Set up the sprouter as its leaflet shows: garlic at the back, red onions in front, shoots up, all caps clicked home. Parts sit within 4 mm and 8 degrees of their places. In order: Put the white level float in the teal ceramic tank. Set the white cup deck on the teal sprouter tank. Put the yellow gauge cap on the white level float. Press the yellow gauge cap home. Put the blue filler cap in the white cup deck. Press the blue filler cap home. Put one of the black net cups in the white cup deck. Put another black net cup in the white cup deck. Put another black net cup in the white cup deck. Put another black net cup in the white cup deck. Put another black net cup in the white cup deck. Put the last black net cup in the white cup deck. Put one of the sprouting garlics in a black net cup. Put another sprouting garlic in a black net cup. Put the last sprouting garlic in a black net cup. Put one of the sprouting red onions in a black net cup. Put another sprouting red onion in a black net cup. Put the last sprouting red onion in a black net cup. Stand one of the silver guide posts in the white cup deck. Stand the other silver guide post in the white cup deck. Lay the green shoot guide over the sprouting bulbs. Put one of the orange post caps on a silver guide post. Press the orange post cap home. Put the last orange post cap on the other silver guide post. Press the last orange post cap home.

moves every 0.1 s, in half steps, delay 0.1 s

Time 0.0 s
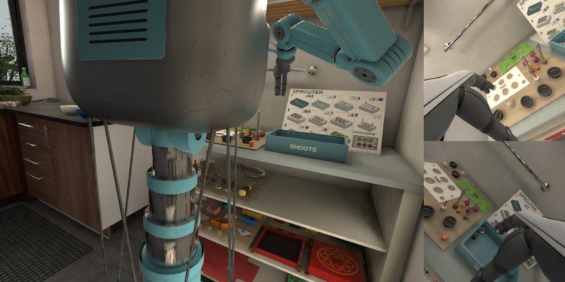C513 R564501461500600500538500592096t515488623i521606624m504606625e598479385 L486495494500600500462500407096t515512623i521394624m504394625e406465479

hold
Rm500498500
Ri498500500m500481499
Ri496500500m500456485
Ri495500500m501446462
Rm502460457
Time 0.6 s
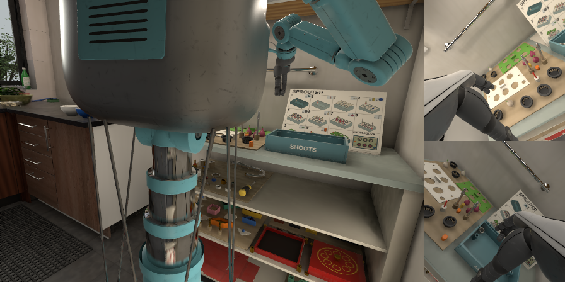C513 R564501461500600500538500593085t515488623i518605624m504571617e598479385 L486495494500600500462500407096t515512623i521394624m504394625e406465479

Ri498500500m502483470
Rm501496488
Rm500499494
Ri500499500m500500495
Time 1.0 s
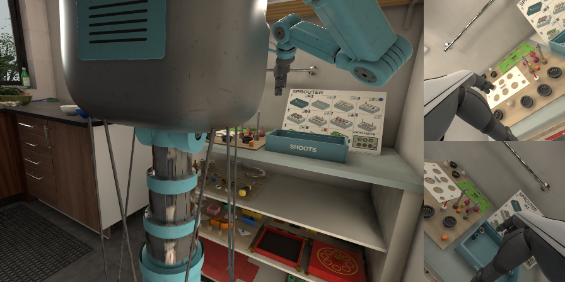C513 R564501461500600500538500593072t515488623i516605624m506544579e598479385 L486495494500600500462500407096t515512623i521394624m504394625e406465479

R495502503t500506501i500494501 L497512495496500501500
R488504509t500511501i500489501 L493532485492502502500
R482504512t500512501i500486501 L488556476486504503500
R481504515500502500500t500513500i500486500 L484576467482504504500
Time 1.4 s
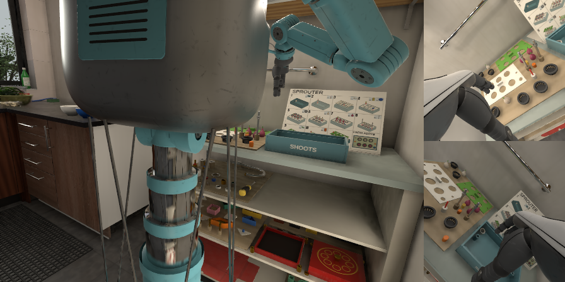C513 R563501462500600500538500593059t515496624i516596625m506544574e597480386 L485499492499600496461496408096t515512623i521394624m504394625e405466478

R483504514t500512500i500487500 L480590457479504505500
R483504514t500513500i500488500 L477596452479504505500
R480506513t500513500i500488500 L473596451478504503500
R480506513t500511500i500488500 L470596447478504503500e469520470
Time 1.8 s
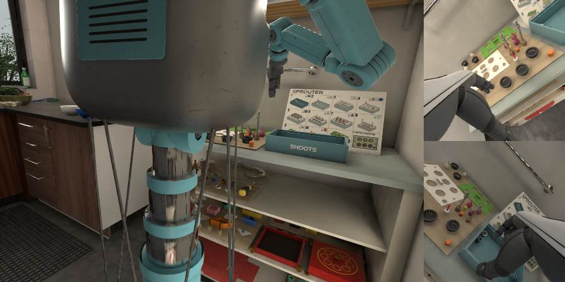C513 R559502465500600500539500592035t515511624i516579625m506544574e594482390 L481518482495598481459481411096t515512623i521394624m504394625e401472473

R482506512500502500500t500509500i500488500 L467594446479504505500
R482506512t500509500i500496500 L465592446480502504500
R480504513t500509500i499495500 L464590447482502504500
R481504515t500503499i500494499 L457590446482502504500
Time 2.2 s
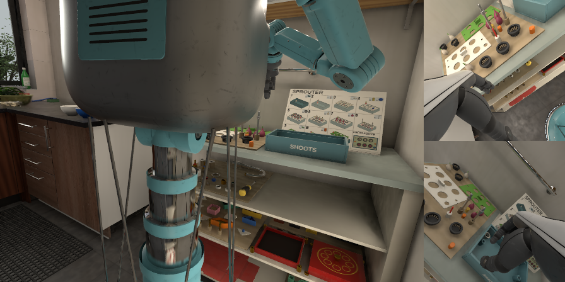C513 R555503468500600500540500592017t515524625i516568625m506543574e591483394 L474538470492594467458467416096t515512623i521394624m504394625e395477466

R481504515500502500500t501514496i502481495m500500498 L453588447484502503500
R480506513t500503500i500499500m500500501 L451586447487500505500
R482506512t501509498i501494498m500500499 L448586450489500507500
R483506514t500495502i499509502m500500501 L444584451491500506500e482508473
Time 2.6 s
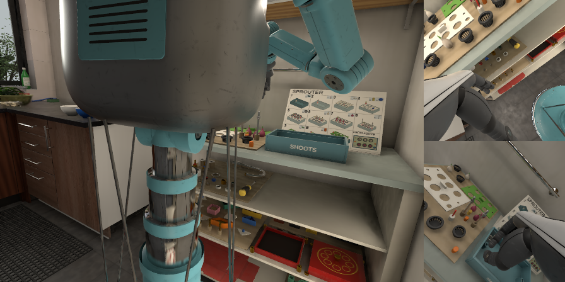C513 R551504470500600500540500592003t516532623i516558624m506543574e588485398 L464556459488589457459456420096t515512623i521394624m504394625e389481459

R483506514502502500500t499496501 L441582454493500506500
R480504513 L437580457493498506500
R480504513 L431580458495498507500
R481504515 L428578461498500509500
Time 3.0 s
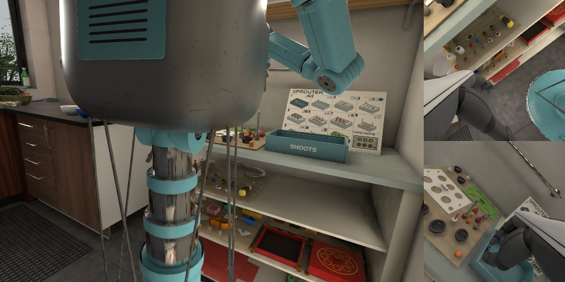C513 R547505473500600500541500591009t515529624i516564625m506544574e584486401 L451573449484586452461450423096t515512623i521394624m504394625e385483453

R483506514 L426576461500500510500
R482506512500502500500 L424572464500500510500
R482506512 L420570464502500510500
R480504513 L418568465502500510500
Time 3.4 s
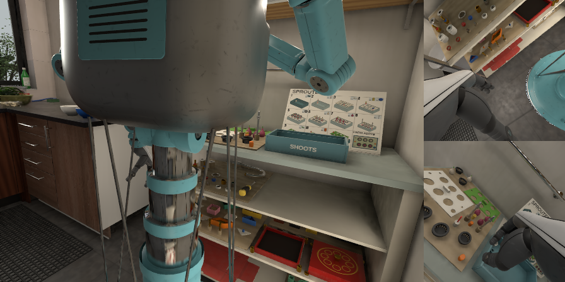C513 R543507476500600500542500591010t515529624i516564625m506543574e581486404 L435589441478585451465447423096t515512623i521394624m504394625e383485446

R486504509 L418568463502502510500
L419566461503502512500e504518472
L423566456505502511500e509524467
L426568453505502511500
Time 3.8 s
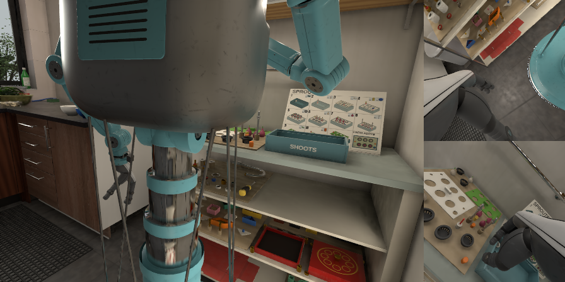C513 R541507478500600500542500591010t515529624i516564625m506543574e578487407 L417603433471583453468445423096t515512623i521394624m504394625e382488440

L437568446504504509500
L453564445504504507500
L468554450
L481540461502502502500
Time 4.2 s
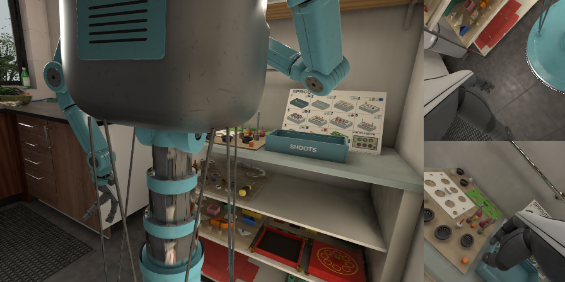C513 R541507478500600500542500591010t515529624i516564625m506544574e578487407 L405617422465582456469445422096t515512623i521394624m504394625e387495430

L491524477502502502500
L498510490
hold
hold
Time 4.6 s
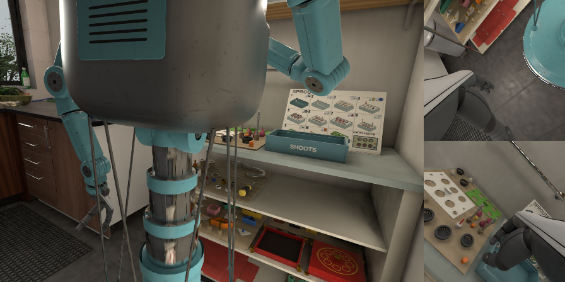C513 R541507478500600500542500591010t515529624i516564625m506543574e578487407 L403622418464583457469446422096t515512623i521394624m504394625e391499424

hold
hold
B500501499
B503506496
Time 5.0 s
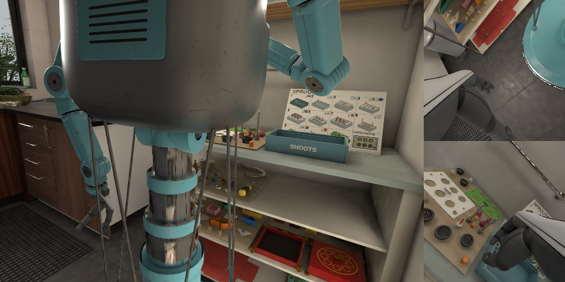C513 R541507478500600500542500591010t515529624i516564625m506543574e578487407 L403622418464583457469446422096t515512623i521394624m504394625e391499424

B509516489
L500500502 B515528482
B520538475
B525545469
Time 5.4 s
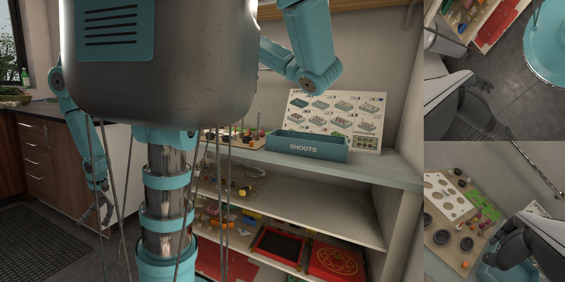C513 R539507482500600500546500589010t515529624i516564625m506543574e575487409 L399621428462583458466446423096t515512623i521394624m504394625e388499433

B528550465
B530554463
R500500502 B531556462
B531555462
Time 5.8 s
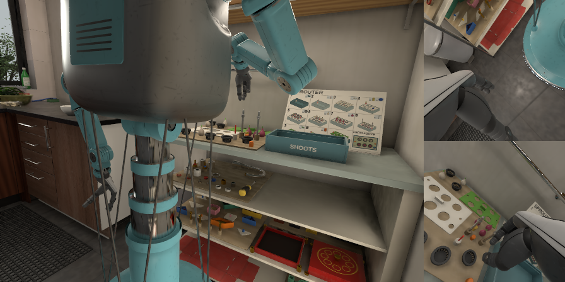C513 R534507496500600500555500584010t515529624i516564625m506543574e562487418 L389621457458583463458446427096t515512623i521394624m504394625e379499461

B529552464
B526546468
B522539473
B517531479
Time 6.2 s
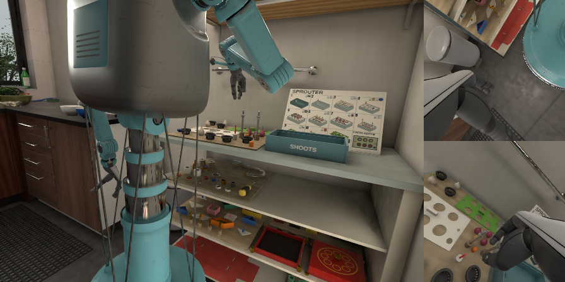C513 R531507510500600500563500577010t515529624i516564625m506543574e550487430 L382622486455583467451446432096t515512623i521394624m504394625e372499492

B511521486
B505510493
hold
hold
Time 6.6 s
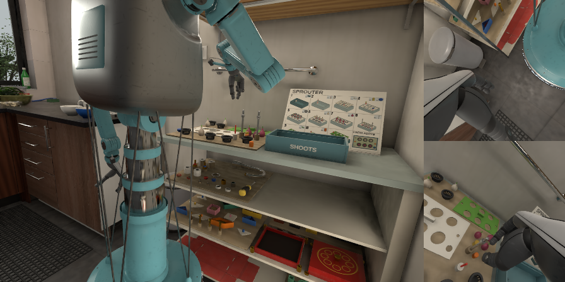C513 R530507515500600500566500575010t515529624i516564625m506544574e545487436 L381622496453583469448446434096t515512623i521394624m504394625e371499506

L500500500
hold
hold
hold
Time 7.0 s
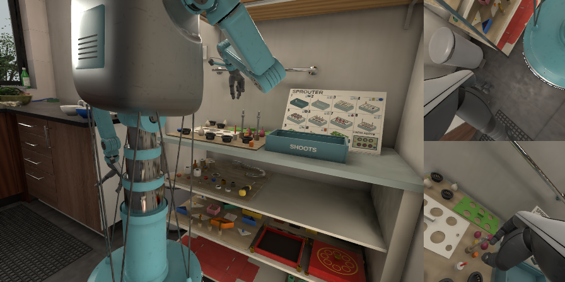C513 R530507514500600500566500575010t515529624i516564625m506543574e546487435 L381622496453583469448446434096t515512623i521394624m504394625e371499506

hold
R500508500e490516500 L500506500e493506489
R500522500e476544501 L500520498e486520472
R500540500e467570501 L499536496e485538462
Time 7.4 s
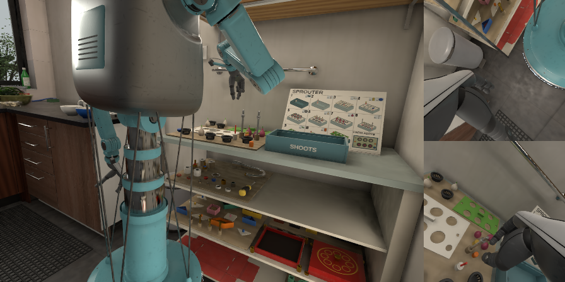C513 R530508514500600500566500575010t515529624i516564625m506543574e545488435 L381622496453583469448446434096t515512623i521394624m504394625e370500505

R500552500e464578502 L498550498e495548460
R500556500e465576500 L498554500500500500500e503552460
R500548500500500500500e472568502 L498548500e503548469
R500540500e475564506 L500542500e501542475
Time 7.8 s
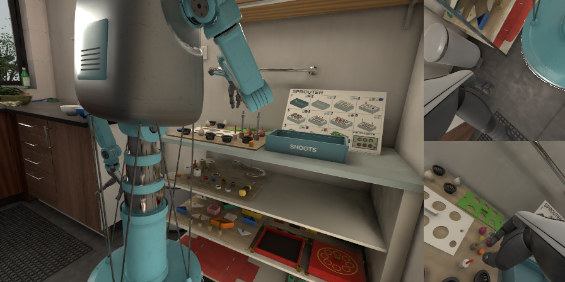C513 R530519514500600500566500575010t515529624i516564625m506543574e538503435 L381633495453582468448445434096t515512623i521394624m504394625e369509497

R500538500e471562508 L500540502e500542473
R498532500e470562511 L502534502e494538473
Re471548515 L500518502e488524474
Le492510481
